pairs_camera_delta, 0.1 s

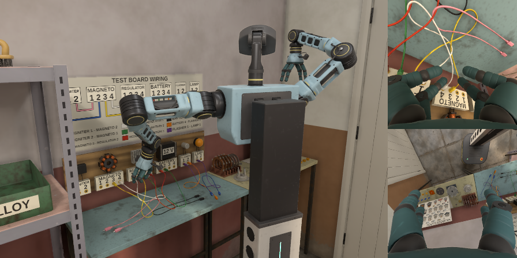R 540 -272 1507, 1 98 22, -93 9 -37, 112, tips 19 -66 131, 19 66 131, -19 66 131, -19 -66 131. L -265 253 1357, -31 90 31, -28 22 -93, 29, tips 19 23 109, 19 -23 109, -19 -18 131, -19 19 131. Base. Camera 692, -1 -98 -22

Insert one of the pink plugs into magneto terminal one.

R: position x=+0 y=+0 z=+0 | L: position x=-24 y=+11 z=-44 rotation rx=-0.5 ry=-18.1 rz=-3.9 grip=+1 thumb thumb_x=+0 thumb_y=+1 thumb_z=+0 index index_x=+0 index_y=-1 index_z=+0 middle middle_x=+0 middle_y=+0 middle_z=+0 ring ring_x=+0 ring_y=+0 ring_z=+0 | base forward=+0 left=+0 turn_left=+0.0
